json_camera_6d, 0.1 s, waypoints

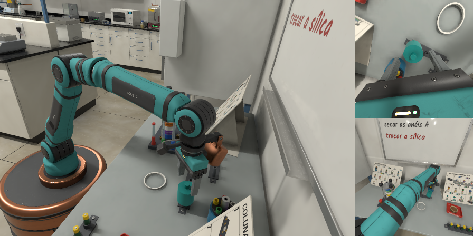R 31 195 644, -7 87 48, -43 -47 78, 76. Camera 588, 7 -87 -49
{"arm": {"position": [0.031, 0.195, 0.644], "rotation": [-0.902, 0.150, -0.405, -0.426, -0.467, 0.775], "gripper": 0.076}}

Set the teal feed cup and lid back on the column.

{"arm": {"position": [0.027, 0.243, 0.670], "rotation": [-0.905, 0.147, -0.400, -0.420, -0.466, 0.778], "gripper": 0.076}}
